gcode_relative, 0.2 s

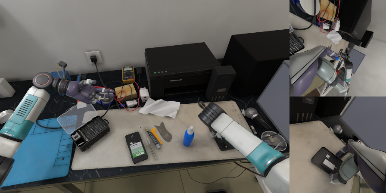R 486 -560 24, 0 0 -100, 8 -100 0, 62, tips 15 9 122, 24 86 123, 6 86 123, -9 31 78, -18 32 70. L 619 -83 256, -40 -85 34, -22 45 87, 90, tips 15 5 122, 24 -99 121, 6 -100 123, -9 -31 78, -18 -32 70. Camera 155 -217 687, 68 -3 -74, -11 -99 -5

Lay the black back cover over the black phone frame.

T1 G91 G1 X0.4 Y-0.3 Z-2.9 A0.0 B0.0 C0.0 S61.5
